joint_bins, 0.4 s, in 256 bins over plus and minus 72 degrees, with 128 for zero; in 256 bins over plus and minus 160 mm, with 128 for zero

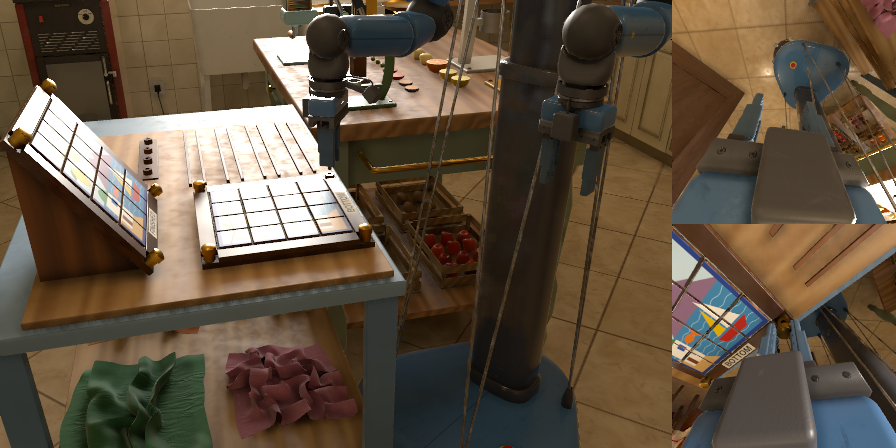R joints -5 -23 122 0 -99 66, 293 -198 948, 0 0 -100, -88 -48 0, 20. L joints 4 -41 139 0 -99 -4, 190 223 995, 0 0 -100, 0 -100 0, 56. Torso joints 842. Base. Camera 1085 626 1399, -62 -63 -46, -71 70 -1

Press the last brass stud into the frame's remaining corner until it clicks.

128 128 125 128 131 128 0 128 128 128 128 128 128 153 128 128 128 128
